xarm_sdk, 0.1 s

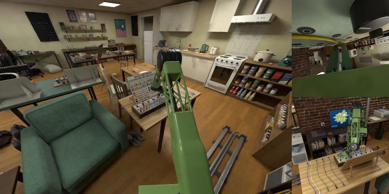R 944 -137 864, 4 -82 -57, 100 5 0, 9. Base. Head -2 35. Camera 28 192 1493, 82 -3 -57, -3 -100 0
arm.set_servo_cartesian([944.2, -136.6, 864.0, -179.8, 55.0, 93.2])
arm.set_gripper_position(73)
base.move(0.0, 0.0, 0.0)
head.move(-1.9, 34.7)

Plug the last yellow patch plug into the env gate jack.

arm.set_servo_cartesian([944.2, -135.6, 867.0, -179.8, 55.0, 93.2])
arm.set_gripper_position(3)
base.move(0.0, -0.1, 0.0)
head.move(-2.0, 34.7)
